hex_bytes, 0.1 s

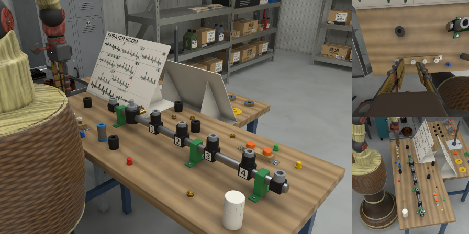R -429 443 1161, 2 100 -2, 70 -3 -71, 36. Base. Camera 558, 0 43 90, 100 0 0

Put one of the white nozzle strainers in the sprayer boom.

7E77B185A800800800B94800800800
